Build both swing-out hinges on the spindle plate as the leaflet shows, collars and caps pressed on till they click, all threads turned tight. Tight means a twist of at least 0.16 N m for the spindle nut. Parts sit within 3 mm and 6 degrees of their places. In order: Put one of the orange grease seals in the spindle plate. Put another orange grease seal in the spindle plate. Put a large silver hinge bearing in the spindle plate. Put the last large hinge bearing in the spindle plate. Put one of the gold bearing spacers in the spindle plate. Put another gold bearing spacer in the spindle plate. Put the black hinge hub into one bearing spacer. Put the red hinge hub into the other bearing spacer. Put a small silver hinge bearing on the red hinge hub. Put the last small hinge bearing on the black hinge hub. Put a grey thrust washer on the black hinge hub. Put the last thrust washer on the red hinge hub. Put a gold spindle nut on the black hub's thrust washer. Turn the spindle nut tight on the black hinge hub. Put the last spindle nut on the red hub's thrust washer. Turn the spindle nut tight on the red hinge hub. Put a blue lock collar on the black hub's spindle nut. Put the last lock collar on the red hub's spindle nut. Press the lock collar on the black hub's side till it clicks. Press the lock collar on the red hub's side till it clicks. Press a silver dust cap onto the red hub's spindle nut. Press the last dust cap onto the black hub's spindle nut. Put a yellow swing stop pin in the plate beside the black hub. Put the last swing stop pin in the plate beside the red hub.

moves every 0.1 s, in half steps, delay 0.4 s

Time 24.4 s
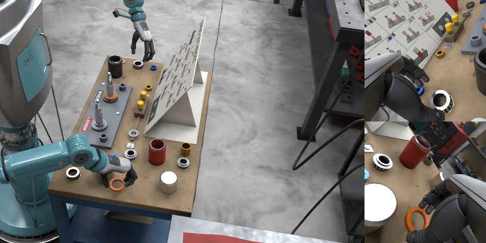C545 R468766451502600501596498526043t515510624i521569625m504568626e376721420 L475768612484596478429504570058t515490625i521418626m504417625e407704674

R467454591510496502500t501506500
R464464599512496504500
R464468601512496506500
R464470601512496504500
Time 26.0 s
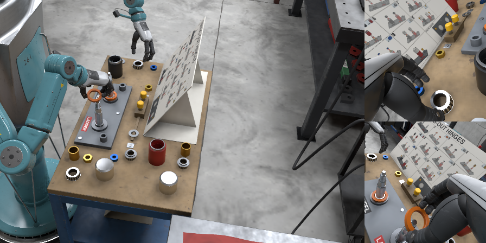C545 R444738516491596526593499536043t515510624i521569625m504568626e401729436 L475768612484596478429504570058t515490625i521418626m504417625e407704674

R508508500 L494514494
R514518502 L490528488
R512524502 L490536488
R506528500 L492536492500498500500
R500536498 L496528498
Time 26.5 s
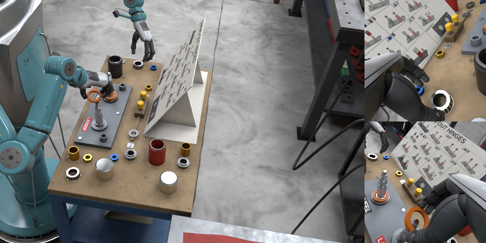C545 R444738516491596526593499536043t515510624i521569625m504568626e400730436 L475768612484596478429504570058t515490625i521418626m504417625e407704674

R500542500 L500518500
R500546500 L500510500
R500546500
R500548500
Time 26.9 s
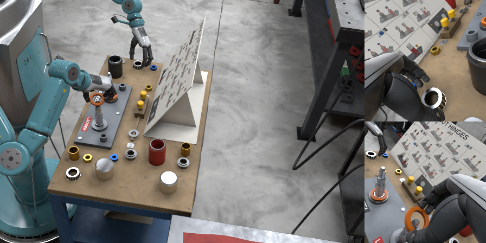C545 R446744516491596526593499536043t515510624i521569625m504568626e398732436 L473775610484596477428504569058t515490625i521418626m504417625e408707674

R500548500 Lt500498500i500502500m500501500
R500546498 Lt500497500
R500546500
R500548500
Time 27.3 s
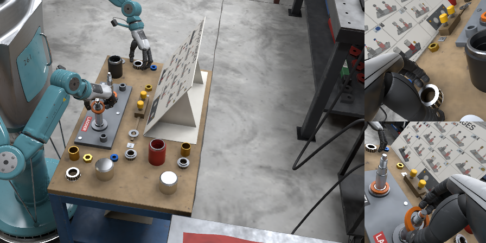C545 R446753516491596526593499536043t515510624i521569625m504568626e393736436 L473777610484596477428504569058t515490625i521418626m504417625e408708673

R500546500e484508498
R500534500 Li500499500
R500524500
R500512500
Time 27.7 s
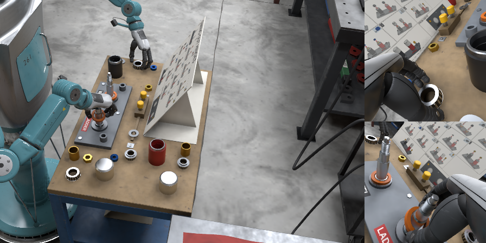C545 R446763516491596526593499536043t515510624i521569625m504568626e388739436 L473777610484596477428504569054t515488625i521419626m504418625e408708673

Lt500502500i500498500m500499500
Rm500497499
hold
hold
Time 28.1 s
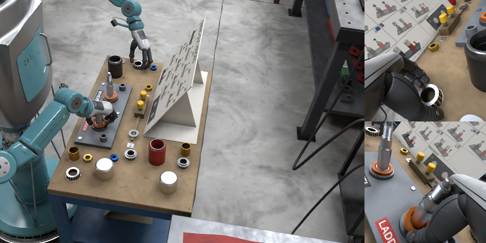C545 R446770516491596526593499536043t515510624i521569625m504568626e386740436 L473777610484596477428504569054t515487625i521419626m504418625e408708673

Rt500503500i500499500m500498499 Lt500496500i500505500m500505500
Rt499500500i500499500m500500501
Rt500499500i500501500m500501500 Li500505500m500505500
Rt500498500i500502500m500502500 Lt500496500i500505500m500505500
Rt500498500i500503500m500503500 Lt500496500i500505500m500505500
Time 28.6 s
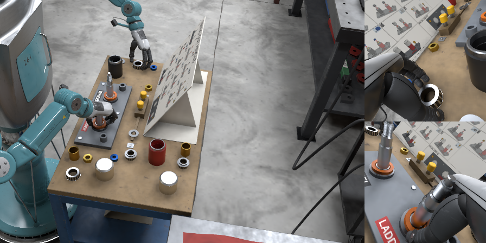C545 R446770516491596526593499536043t516510624i521569625m504569626e386740436 L473777610484596477428504569055t515488625i521418626m504418625e408708673

Rt500497500i500503500m500503500 Lt500496500i500505500m500505500
Rt500495500i500512500m500511500 Lt500495500i500506500m500505500
Rt500498500m500511499 Lt500495500i500506500m500505500
Rt500501500 Lt500498500i500501500m500501500
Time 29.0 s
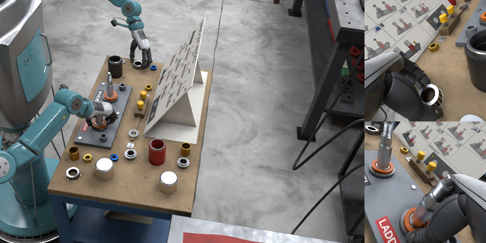C545 R446770516491596526593499536047t516509624i521571626m504571626e386740436 L473777610484596477428504569043t515483625i521425626m504425625e408708673

Rt500504500 Lt501486497i499508498m500504499
Rt500505500 Lt502474493i499515495m500507497
Lt503467489i499521493m500511496
R500488500500498500500 L500486500m501511496
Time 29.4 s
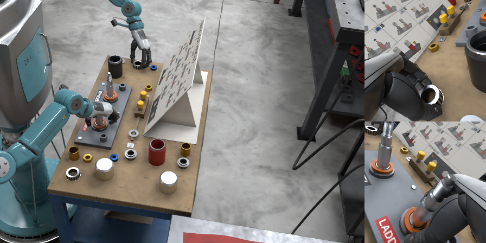C545 R446770516491596526593499536061t515506624i521582626m504582625e386740436 L473777610484596477428504569038t515482625i522429626m504428626e408708673

R498466496500496500500 L500462498t502467489i499522493m501513496
R494450476500494500500 L496434488t502468489
R485448446500490500500 L490412474
R477464420500484500500 L483406454
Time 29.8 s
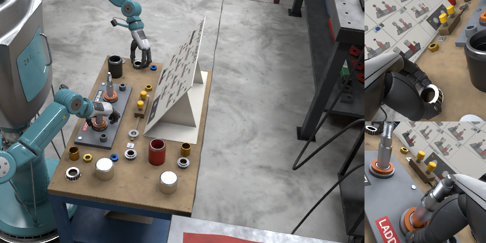C545 R446769516491596526593499536058t516510624i521583626m504583625e386740436 L473776610484596478428504569034t516478624i521430625m503428625e408707674

R474486404500480498500 L473416434e508478500
R472502398502478500500 L467434417
R474504394502478500500 L463446409
R474504394502478500500 L462454403
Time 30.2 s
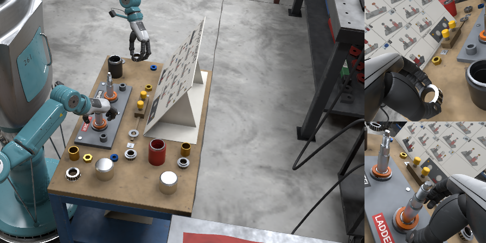C545 R444760506490596525590499543057t516510624i521583626m504583625e383730427 L471760604484596478428504569034t516478624i522430625m504428625e406702675

R474504396500476498500 L462456401
R474508398500478498500 L462456401
R474510400502480500500 L460456401
R477520420502484500500 L460458403
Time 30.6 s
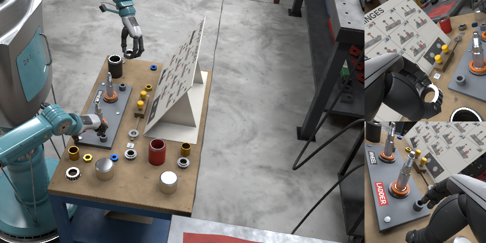C545 R438760484486596524582497557057t516510624i521583626m504583625e367712415 L464748586484596478428504569034t516478624i522430625m504428625e412703673

R487536452500488500500 L462460403e579520427
R494538478500492500500 L469480419498502500500
R498520494 L479512448
R498504500 L488526474
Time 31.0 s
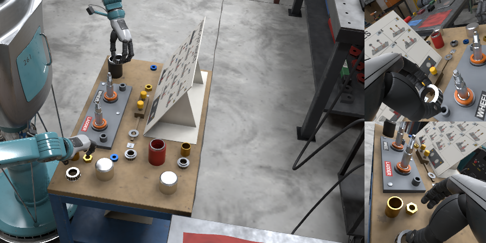C545 R432763464484596523574496567057t516510624i521583626m504583625e359700412 L455739565484596478428504569034t516478624i522430625m504428625e426710662

L494516492
hold
hold
R496514506 L500512500
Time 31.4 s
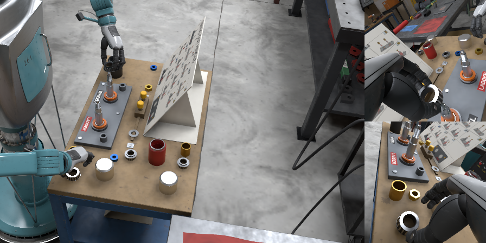C545 R432768461484596523571496570057t516510624i521583626m504583625e359702412 L450739553484596477429505570034t516478624i522430625m504428625e435714652

R490528512 L500526500
R490536512 L500538500
R494534508 L500546500
R496530504 L500554500
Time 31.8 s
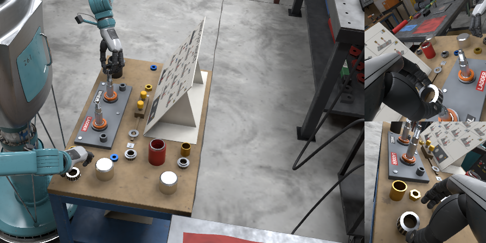C545 R431769461484596523571496570057t516510624i521583626m504583625e359702412 L450740553484596477429505570034t516478624i522430625m504428625e434715652

R498520502 L500558500
R500510500 L500560500
L500558500
L500556500
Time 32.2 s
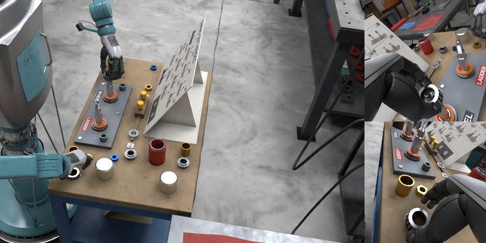C545 R430776463483596523571496570057t516510624i521583626m504583625e359706413 L450750553484596477429505570034t516478624i522430625m504428625e431719652

L500552500
Rt499501500 L500538500
L500524500
L500512500
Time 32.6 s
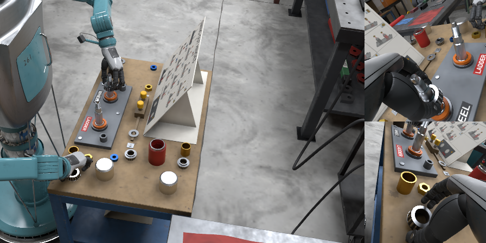C545 R430777463484596523571496570057t516510624i521583626m504583625e359706413 L450762553484596477429505570034t516478624i522430625m504428625e427724653

L500504500
hold
hold
Rt500505500i500495500m500495500 Lt500483496i499511497m501507498
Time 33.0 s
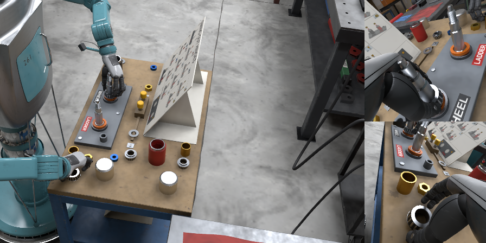C545 R430777463484596523571496570057t515511624i521583626m504583625e359706413 L450768553484596477429505570034t516478624i522430625m504428625e426727653

Lt499500500i500501500m500501500
Ri500495500m500495500 Lt500501500i500499500m500499500
Rt500504500i500495500m500495500 Lt500501500i500498500m500498500
Rt500504500i500495500m500495500 Lt500501500i500498500m500498500
Rt500504500i500494500m500495500 Lt500502500i500498500m500497500
Rt500504500i500494500m500495500 Lt500508500i500492500m500492500
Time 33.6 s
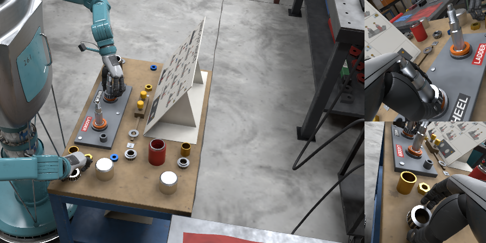C545 R430777463484596523571496570049t515515625i521578626m504579625e359706413 L450768553484596477429505570037t515481625i522429625m504428625e426727653

Rt500499500i500494500m500495500 Lt500512499i499487500m500487500
Ri500499500m500499501 Lt500514500i499484500m500485500
Rt501513498i499492498m500498499 Lt500509500i499490500m501491500
Rt502527494i499486496m500495498 Li500495500
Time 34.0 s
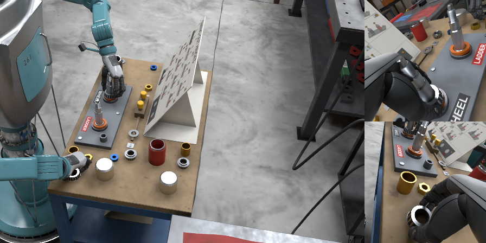C545 R430777463484596523571496570040t515518625i521573626m504573625e359706413 L450768553484596477429505570042t515483625i522426625m504425625e426727653

Rt503535489i499480493m500491496
R500488500i499479493m500491497 L500486500502500500500
R500464500t503533489i499478493m500489497 L500464500
R502434502 L500436512504506496500
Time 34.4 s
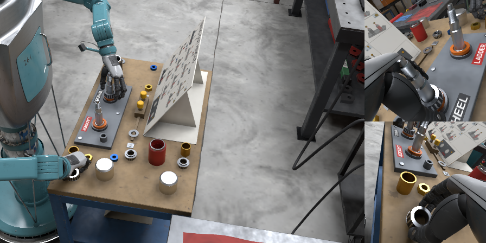C545 R430777463484596523571496570037t515519624i521570626m504571625e359706413 L450768553484596477429505570071t515496625i521411626m504410625e426727653

R502410508 L501418532506512492500e516440524
R506398522500502500500 L503422558510514490500
R511402542500504500500 L503446584510514492500
R517416564500504500500 L502470602512518490500
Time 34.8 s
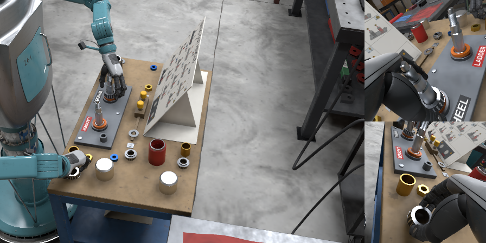C545 R430772463484596522571496570035t515521624i521570625m504571625e358702412 L450763553484596478429504570072t515497625i521410626m504410625e428724653

R523434584 L504486610514522488500
R528450596500504500500 L504496610514522486500
R530462600502506500500e588572527 L504500608514522486500
R528466604502506500500 L503514588512518490500
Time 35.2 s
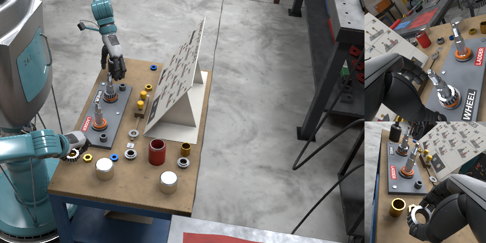C545 R431752469484596522573496569035t515521624i521570625m504571625e360698411 L451749567489598486437504577072t515497625i521410626m504410625e422709665

R528466604500506500500 L503532554508514492500
R530466602500506500500 L502538524506508496500
R530470600502506500500 L502522510
R523488584502506500500
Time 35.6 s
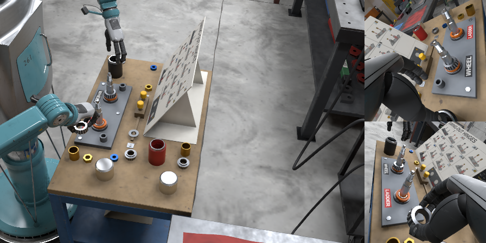C545 R437742489485596523575496566035t515521624i521570625m503571625e377713417 L452749590498600497450501587072t515497625i521410626m504410625e406696676

R513516554
R506528526
hold
R500504502
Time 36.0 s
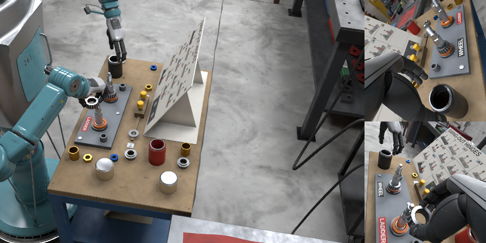C545 R443736511485596524577496563035t515521624i521570625m503571625e398721429 L453754595500600500454500589072t515497625i521410626m504410625e404696677

hold
hold
R500512498t502532490
R502526498
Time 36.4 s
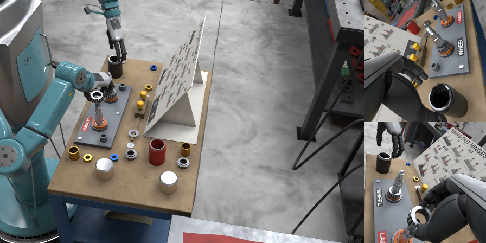C545 R444740516486596524578496562035t515521624i521570625m503571625e399724431 L452754595500600500454500589072t515497625i521410626m504410625e404696677

R502538500
R500548500
R500554500
R500556500
R500558500
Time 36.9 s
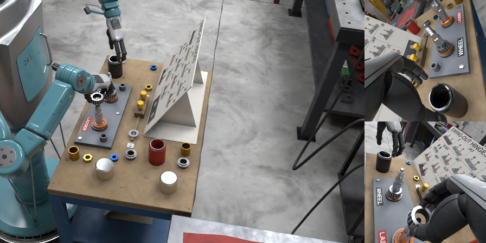C545 R445743516486596524578496562035t514521624i521570625m503571625e398726431 L452754595500600500454500589072t515497625i521410626m504410625e404696677

R500558500
R500556498
R500552498
R500540498
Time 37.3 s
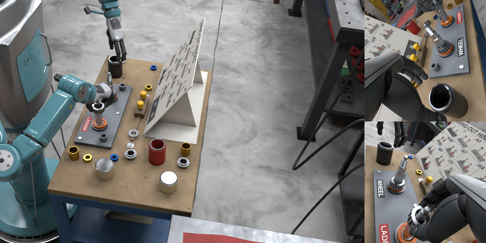C545 R445755516486596524578496563035t514521624i521570625m503571625e393730432 L452754595500600500454500589072t515497625i521410626m504410625e404696677

R502524500
R502512500
hold
hold
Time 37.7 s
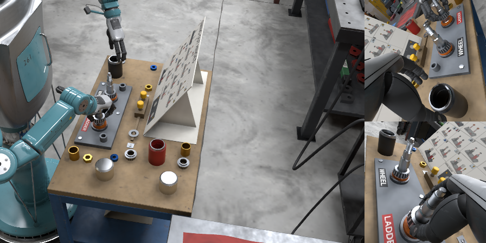C545 R445766516486596524578496563035t514521624i521570625m503571625e389734432 L452754595500600500454500589072t515497625i521410626m504410625e404696677

Rt501517496i500488497m501494498
Rt499500500i500499500m500499500
Rt500499500i500501500m500501500
Rt500499500i500502500m500502500
Rt500499500i500502500m500503500
R498498500t500498500i500503500m500503500
R498478500t500493500i500508500m500508500
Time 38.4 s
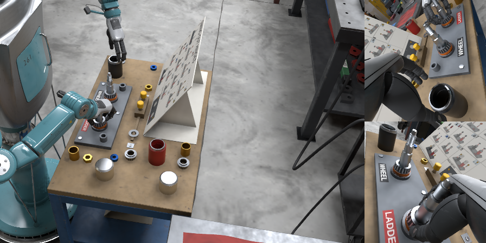C545 R445768516486596524578496562040t515518624i521572626m504573625e389734433 L452754595500600500454500589072t515497625i521410626m504410625e404696677

R500454500i500508500
R500428500t500496500i500505500
R500410498498500500500
R496400492494494496500t500501500
R488404480492488494500
R475436452490484492500
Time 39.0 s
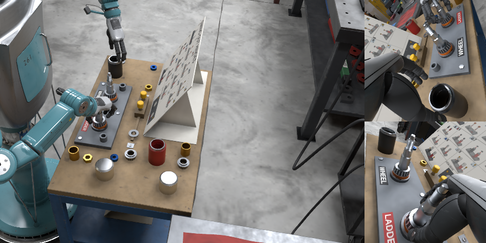C545 R445762516486596524578496562053t515512625i521580626m504580625e391732432 L452754595500600500454500589072t515497625i521410626m504410625e404696677

R463474425488482492500
R457508413486480490500
R459530413486480490500
R461544415488482490500 L500500500
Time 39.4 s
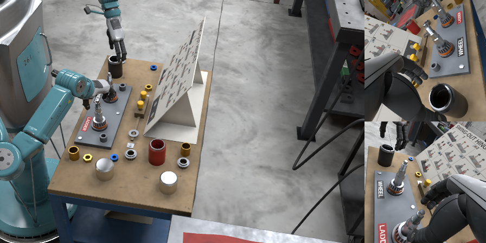C545 R443742513488597519574496567053t515512625i521581626m504581625e395722428 L453754596500600500454500589072t515497625i521410626m504410625e404696677

R461552421488484492500
R469564436488486492500
R479572454490486494500
R488566474494490496500
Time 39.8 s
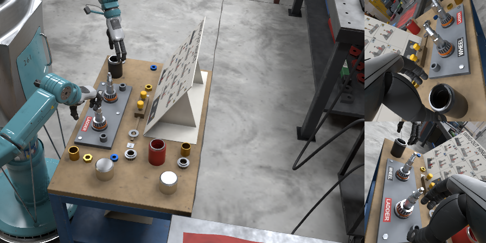C545 R435745495494599509564497577053t515513625i521581626m504581625e376713416 L452754595500600500454500589072t515497625i521410626m504410625e404696677

R494552490496494498500
R498530496
R498512500
hold
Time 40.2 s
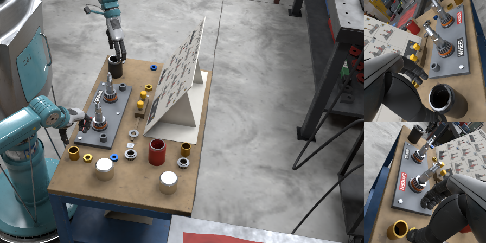C545 R429758482499600501556500583053t515513625i521581626m504581625e364707413 L452754595500600500454500589072t515497625i521410626m504410625e404696677

hold
R496512504t500503500i500497500m500497500
R494528508t501504500m500499500
R494536506500500498500t501513498i500492499m500496499
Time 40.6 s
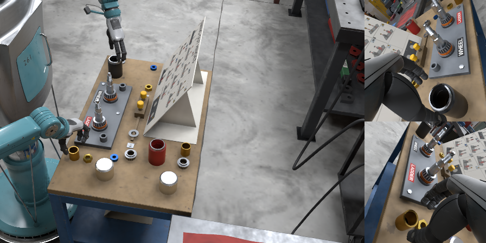C545 R429764481500600500554500584053t515513625i521581626m504581625e364708413 L452754595500600500454500589072t515497625i521410626m504410625e404696677

R496534502t500502500i500498500m500499500
R498526500t500498500i500501500m500499500
R500518500
hold
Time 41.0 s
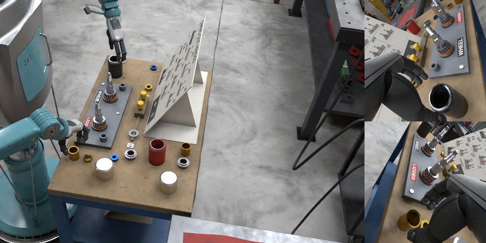C545 R428768482500600500554500584048t515516624i521578626m504580625e364710414 L452754595500600500454500589072t515497625i521410626m504410625e404696677

R500504500
hold
hold
hold
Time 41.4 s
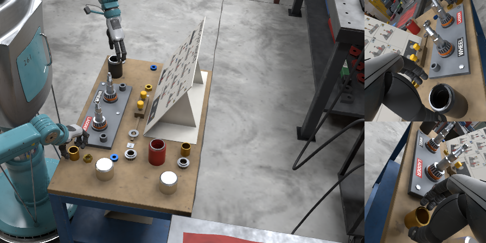C545 R428772482501600500554500584046t515516624i521577625m504578625e363711414 L452754595500600500454500589072t515497625i521410626m504410625e404696677

Rt500505500i500495500m500495500
hold
Ri500495500
Rt500504500i500495500m500495500
Rt500504500i500495500
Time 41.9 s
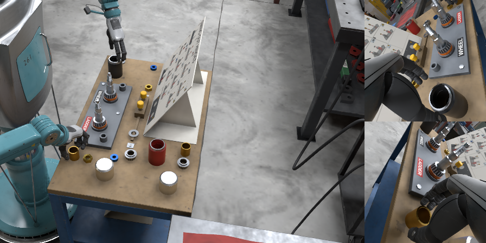C545 R428773482501600500554500584045t515517624i521577625m504577625e363711414 L452754595500600500454500589072t515497625i521410626m504410625e404696677

Ri500495500m500496500
Rt500504500i500495500m500496500
Rt500499500i500497500m500496500
Ri500500499m500496500
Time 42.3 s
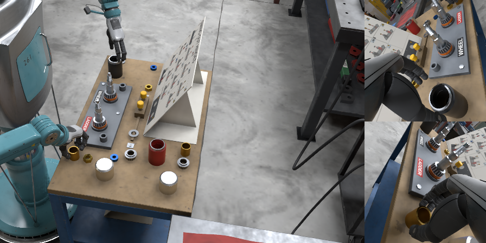C545 R428773482501600500554500584033t515522624i521570625m504571625e363711414 L452754595500600500454500589072t515497625i521410626m504410625e404696677

Rm500495500
Rm500495500
Rt500505499i500498500m501500500
Rt500512498i500494499m500499499
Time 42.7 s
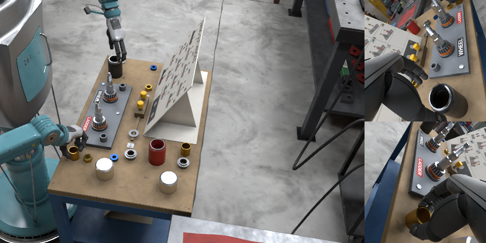C545 R428773482501600500554500584030t515522624i521567626m504566625e363711414 L452754595500600500454500589072t515497625i521410626m504410625e404696677

Rt501517496i499491498m500498498
R500488500t501514497m500496498
R500466500i499491498m500495498
R500438502
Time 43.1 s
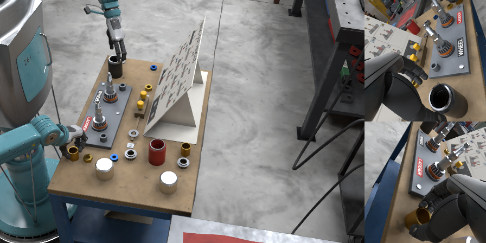C545 R428773482501600500554500584028t515523624i521567625m504565625e363711414 L452754595500600500454500589072t515497625i521410626m504410625e404696677

R502414506500502500500
R512402514500506502500t501515496i500490497m501495498
R528404524500508502500t501517496i500489497m501494498e546506505
R539414543500508500500t501519495i500487496 L500500500
